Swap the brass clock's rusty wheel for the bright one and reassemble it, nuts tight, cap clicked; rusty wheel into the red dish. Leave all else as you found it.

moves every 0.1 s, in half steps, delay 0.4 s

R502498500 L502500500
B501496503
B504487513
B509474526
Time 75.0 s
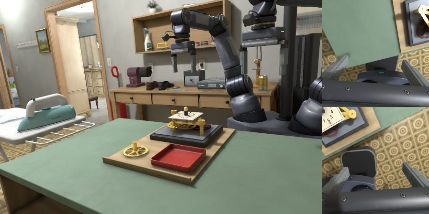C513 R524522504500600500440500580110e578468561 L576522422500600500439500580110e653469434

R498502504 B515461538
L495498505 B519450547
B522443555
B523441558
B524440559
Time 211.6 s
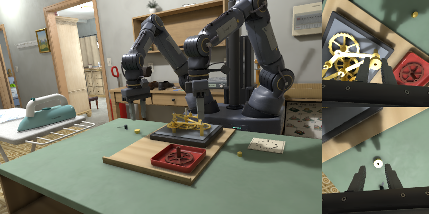C513 R470565474500600500422500438038e493465538 L529555431500600500492500400022e587463473

hold
hold
R502498500500500500500
hold
hold
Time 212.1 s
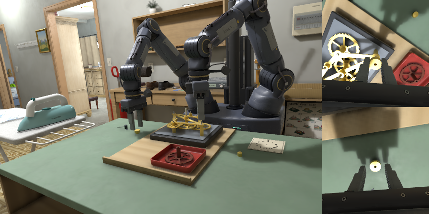C513 R468574475500600500442500419038e487470536 L529556431500600500492500400022e587463472

hold
hold
L504498500
R504496500
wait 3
R502512500 L502502500
R502522500 L502504500
R502524502 L502508500
R502516502500500500462 L502510500
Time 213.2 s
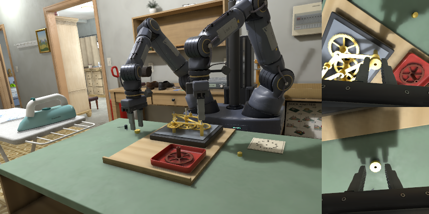C513 R468574475500600500442500419038e488469536 L529556431500600500491500400022e587463472

R502508502 L502514500
L502514500500506500500
L504508500500544500500
L504502500500588502500
L502500500500614502500
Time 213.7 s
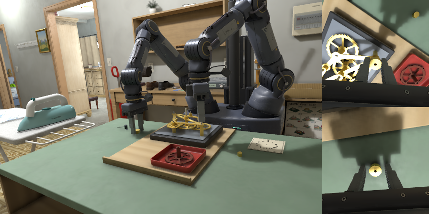C513 R468578475500600500442500419038e486471534 L529558431500600500491500400022e586464472

L502500500500616502500
L502500500500614500500
L502500500500614500500
R502494500 L502500500500614502500
R502490500 L502500500500616502500
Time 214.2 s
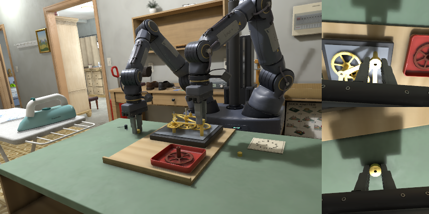C513 R468578475500600500442500419022e486471534 L529559431500600500435500424022e589464468

R502484500 L502500500500618502500
R504476500500498500500 L502500500500618502500
R504454500500484500500 L502500500500618502500
R508430501500470500500 L502498500500618502500
R520408500498464500500 L502498500500616502500
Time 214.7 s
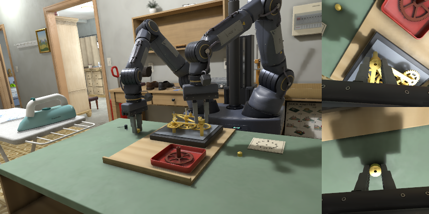C513 R468577475500600500442500419022e486471534 L529559431500600500401500514022e593466460

R534396500500464500500 L502498500500616502500
R549398498500462500500 L502498500500616502500
R559414497500462500500 L502498500500616502500
R557450499500462500500 L502498500500616502500
R546480500500464500500 L502498500500616502500
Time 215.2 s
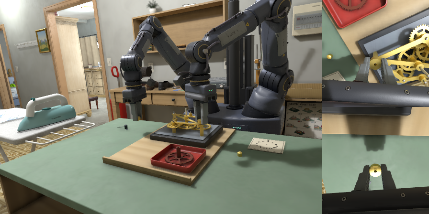C513 R471562475500600499459500409022e491467540 L529560431500600500462500592022e597468453

R526496501500476500500 L502498500500618502500
L502498500500618502500
R502500500 L502498500500616502500
L502498500500618502500
L502498500500616502500
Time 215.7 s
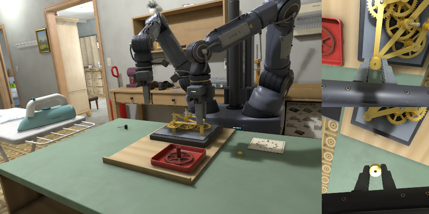C513 R483547474500600500491500400022e498462546 L529560431500600500559500581022e601471446

L502498500500616502500e512526471
L502498500500616502500
L504498500500608502500
L504498500500570502500
L504498500500530502500
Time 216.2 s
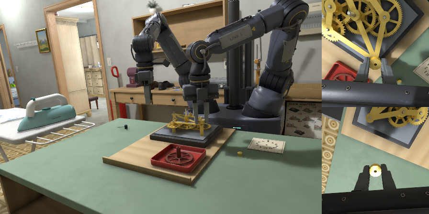C513 R483547474500600500492500400022e498461546 L529560431500600500600500490022e603476440

hold
hold
L502498500
hold
hold
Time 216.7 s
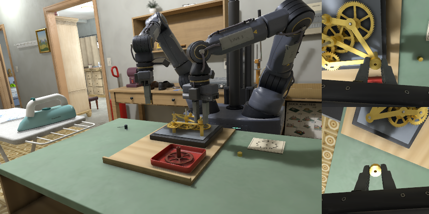C513 R483547474500600500492500400022e498462546 L529560431500600500575500434022e605480435

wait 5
L502498500500500500512
hold
hold
hold
hold
L502498502500472500500
L504498502500430500500
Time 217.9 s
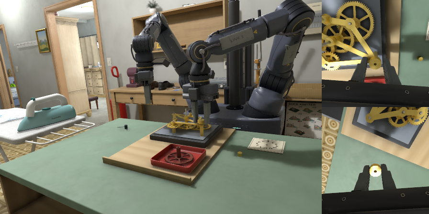C513 R483547474500600500492500400022e498462546 L529560431500600500575500434034e605480436

L502496500500400500500
L502498502500390500500
L502498500500390500500
L502498502500388500500
L502498502500390500500
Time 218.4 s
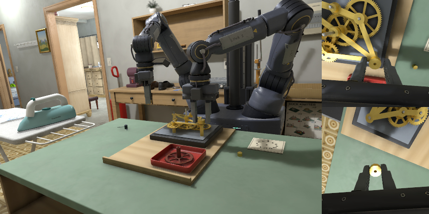C513 R483547474500600500492500400022e498462546 L529560431500600500588500452034e605479437

L502500502500392500500
L502498500500390500500
L502498500500388500500
L502498500500388500500
L502500502500390500500
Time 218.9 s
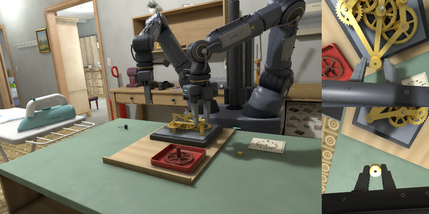C513 R483547474500600500492500400022e498462546 L529559431500600500584500554034e602474443

L502500502500390500500
L502498502502388500500
L502498500502388500500
L502498500500390500500
L502498500500390498500
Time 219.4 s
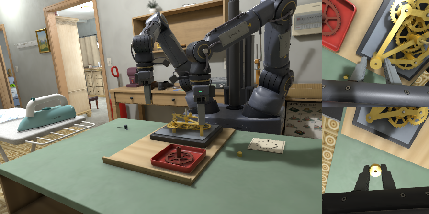C513 R483547474500600500492500400022e498462546 L529559431500600500502500600034e599470450

L502498502500388498500
L502500502500388500500
L502500502500390500500e488494519
L502498500500390500500
L502498500500388500500
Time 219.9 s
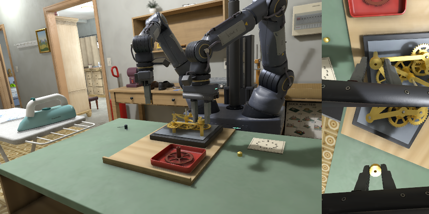C513 R483547474500600500492500400022e498462546 L529559431500600500424500565034e596467456

L502498500500390500500
L502500502500392500500
L502500500500390500500
L502500502500388500500
L504498500500388500500
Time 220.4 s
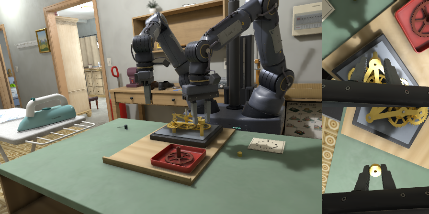C513 R483547474500600500492500400022e498462546 L529559431500600500407500463034e592465462

L504498502500390500500
L502498500500418500500
L502500500500458500500
hold
L502498502500500500466
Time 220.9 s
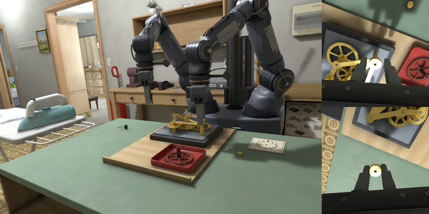C513 R483547474500600500492500400022e498462546 L530559431500600500479500402034e587464470

L502498502
hold
hold
hold
hold
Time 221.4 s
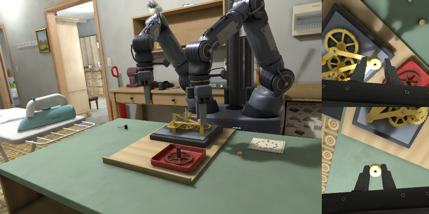C513 R483547474500600500492500400022e498462546 L529559431500600500508500400034e585464473

hold
L502498500500528500500
L502498500500570500500
L502498500500600500500
L502498500500610502500
L502498500500610502500
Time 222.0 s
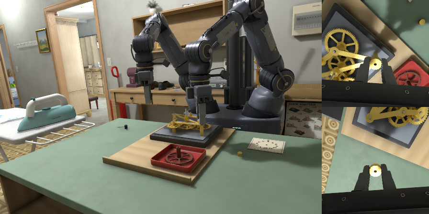C513 R483547474500600500492500400022e498462546 L529559431500600500506500400022e585464473

L502498500500612502500
L502498500500614502500
L502498500500612502500
L502498500500612502500
L502498500500610502500
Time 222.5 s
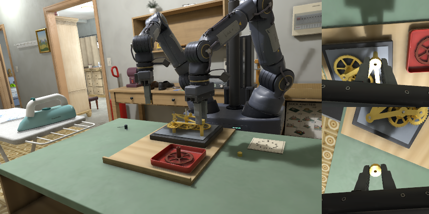C513 R483547474500600500492500400022e498462546 L529559431500600500427500432022e589465467

L502498500500610502500
L502498500500612502500
L502498500500610502500
L502498500500610502500
L502498500500610502500
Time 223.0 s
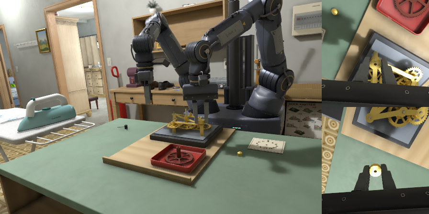C513 R483547474500600500492500400022e498462546 L529560431500600500403500524022e593466460

L502498500500610502500
L502498500500610502500
L502498500500610502500
L502498500500612502500
L502498500500610500500
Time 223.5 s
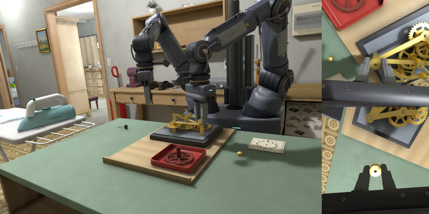C513 R483547474500600500492500400022e498462546 L529560431500600500466500594022e597468453

L502498500500612500500
L502498500500612500500
L502498500500612500500
L502498500500612502500e514522469
L502498500500612502500
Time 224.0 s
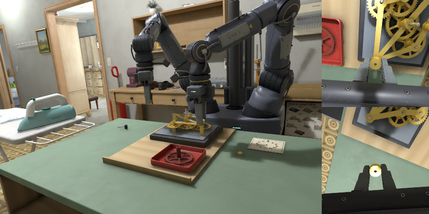C513 R483547474500600500492500400022e498462546 L529560431500600500559500581022e600471447

L502498500500610500500
L502498500500610500500
L502498500500610502500
L504498500500584502500
L504498500500542500500
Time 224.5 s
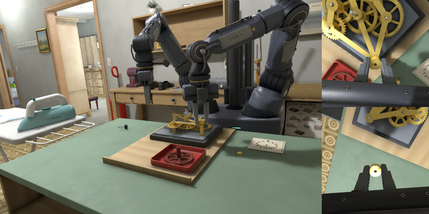C513 R483547474500600500492500400022e498462546 L529560431500600500600500495022e603476440

L504498500500512500500
hold
L504498500500500500512
hold
hold
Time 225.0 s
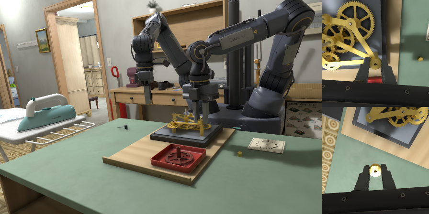C513 R483547474500600500492500400022e498462546 L529560431500600500575500434022e605480436

hold
hold
hold
L500498502500498500500
L500498502500472500500
L502498502500430500500
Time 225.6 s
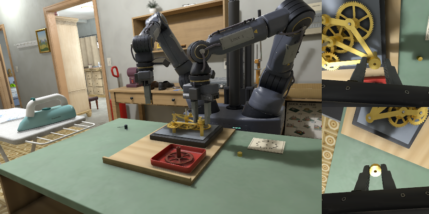C513 R483547474500600500492500400022e498462546 L530560431500600500575500434034e605480436

L502498500500398500500
L502500502500392500500
L502500500500390500500
L502498502500390500500
L502498502500390500500
L502498502500390500500
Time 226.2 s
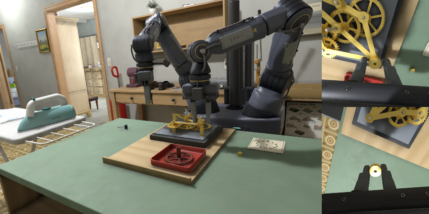C513 R483547474500600500492500400022e498462546 L530559431500600500595500470034e604478438

L502498500500390500500
L502498500500388500500
L502500500500390500500
L502500502500388500500e490492517
L502498502500390500500
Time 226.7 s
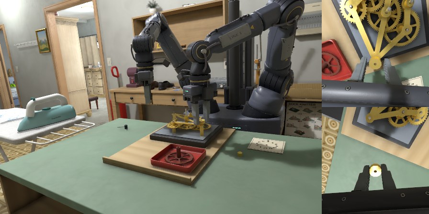C513 R483547474500600500492500400022e498462546 L530560431500600500579500562034e602473444

L502498500500390500500
L502498500500388500500
L502498502500390500500
L502498502500388500500
L502498502500388500500
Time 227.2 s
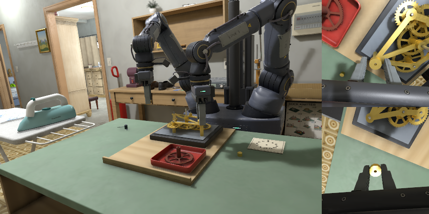C513 R483547474500600500492500400022e498462546 L529560431500600500492500600034e599470450

L502500500500388500500
L502500500500388500500
L502498500500390500500
L502498502500390500500
L502498502500388500500
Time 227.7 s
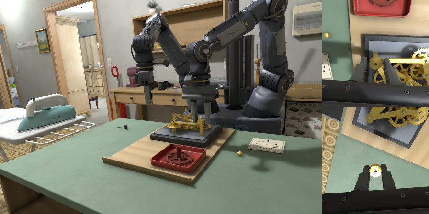C513 R483547474500600500492500400022e498462546 L529560431500600500413500549034e595467457

L502500502500388500500
L502500500500390500500
L502500500500390500500
L502498500500390500500
L502498502500388500500
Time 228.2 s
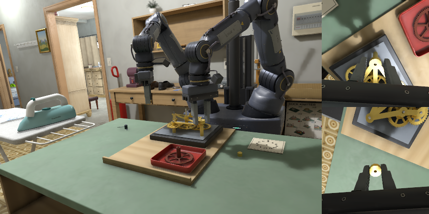C513 R483547474500600500492500400022e498462546 L529560431500600500411500454034e591465464

L502498500500416500500
L502498500500458500500
L504498500
L504500502500500500466
hold
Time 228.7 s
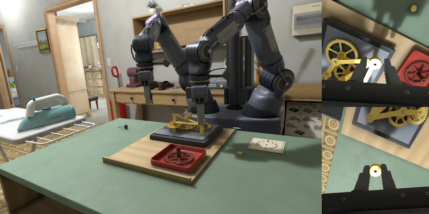C513 R483547474500600500492500400022e498462546 L529560431500600500488500401034e586465472

hold
L502498500
hold
hold
hold
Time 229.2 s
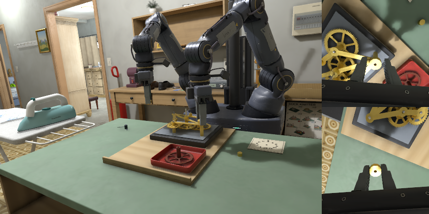C513 R483547474500600500492500400022e498462546 L529560431500600500507500400034e585465473

L502498500500528500500
L502498500500570502500
L502498500500598502500
L502498500500610502500
L502498500500610502500
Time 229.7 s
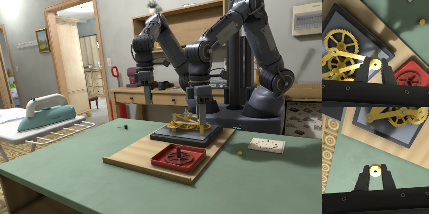C513 R483547474500600500492500400022e498462546 L529560431500600500506500400022e585465473

L502498500500612502500
L502498500500612502500
L502498500500610502500
L502498500500612502500
L502498500500612502500
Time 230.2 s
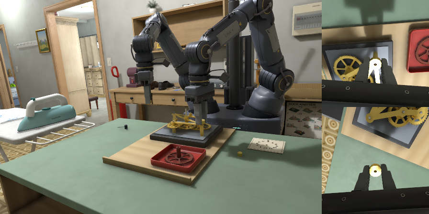C513 R483547474500600500492500400022e498462546 L529560431500600500426500433022e589465467

L502498500500612502500
L502498500500612502500
L502498500500610502500
L502498500500610502500
L502498500500612502500
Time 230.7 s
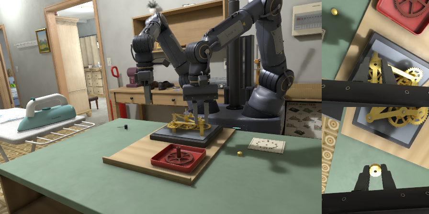C513 R483547474500600500492500400022e498462546 L529560431501600500403500524022e593466460

L502498500500612502500
L502498500500612502500
L502498500500612502500
L502498500500610502500
L502498500500610500500
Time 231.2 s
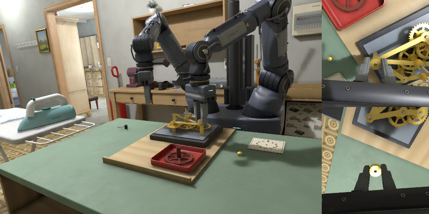C513 R483547474500600500492500400022e498462546 L529560431500600500465500594022e597468453

L502498500500612500500
L502498500500612500500e514520469
L504498500500612500500
L504496500500610502500
L502496500500612502500
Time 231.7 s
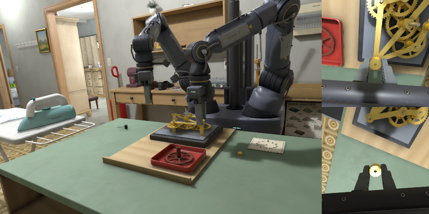C513 R483547474500600500492500400022e498462546 L529560431500600500558500581022e600472447

L502496500500612500500
L502496500500610500500
L502496500500610502500
L502496498500584502500
L502496498500542500500
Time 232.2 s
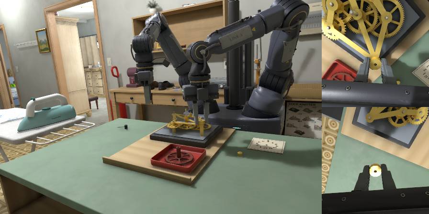C513 R483547474500600500492500400022e498462546 L529560431500600500600500496022e603476440

hold
hold
L502498500500500500500
hold
hold
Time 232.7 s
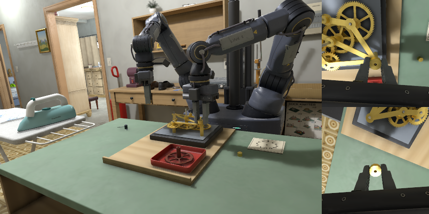C513 R483547474500600500492500400022e498462546 L529560431500600500575500434022e605480435

hold
hold
L502498500500500500500
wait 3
L502498500500498500512
hold
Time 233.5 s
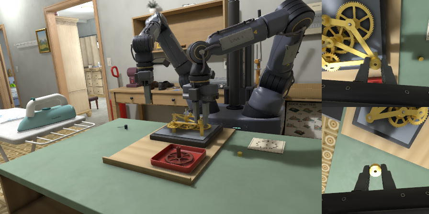C513 R483547474500600500492500400022e498462546 L529560431500600500574500433022e605480435

hold
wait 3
L502500502500484500500
L502498502500446500500
L502498502500408500500
L502496502500392500500
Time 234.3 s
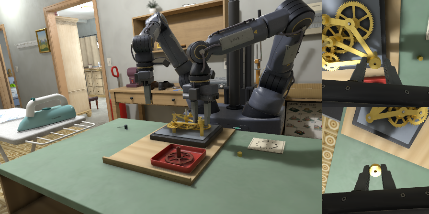C513 R483547474500600500492500400022e498462546 L529560431500600500574500433034e605480435

L504498500500388500500
L502498500500388500500
L502500502500388500500
L502500502500388500500
L502498502500390500500
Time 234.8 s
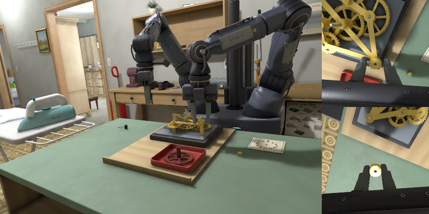C513 R483547474500600500492500400022e498462546 L529560431500600500598500480034e604477439

L502498500500390500500
L502498500500388500500
L502498500500390500500
L502498502500390500500
L502498502500390500500
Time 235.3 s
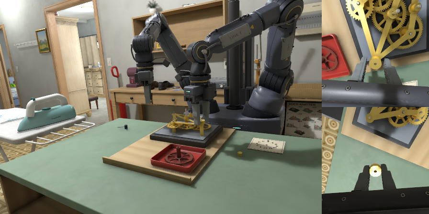C513 R483547474500600500492500400022e498462546 L530560431500600500577500564034e601472445

L502498502502390500500
L502498500502390500500
L502500500500390500500
L502500502500388500500
L502500502500388500500
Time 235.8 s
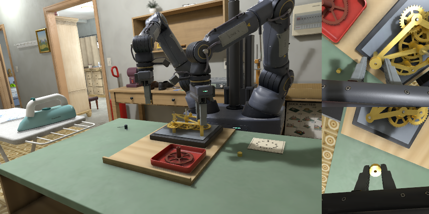C513 R483547474500600500492500400022e498462546 L530560431500600500480500598034e598469452

L502498500500390500500e486496518
L502498500500388500500
L502498502502390500500
L502500502502390500500
L502500500500392500500
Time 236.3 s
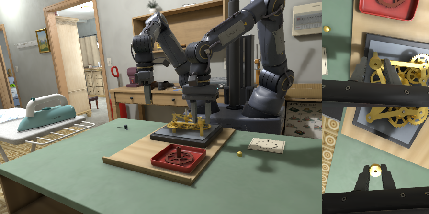C513 R483547474500600500492500400022e498462546 L529560431500600500408500538034e594466458

L502498500500402500500
L502498502500440500500
L502498500500480500500
hold
L504498500500500500466
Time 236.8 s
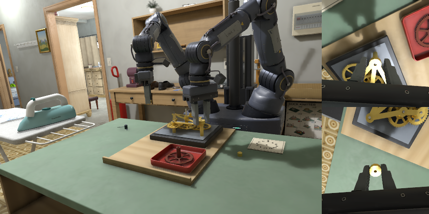C513 R483547474500600500492500400022e498462546 L529560431500600500417500445034e591465465

hold
L502500502
hold
hold
hold
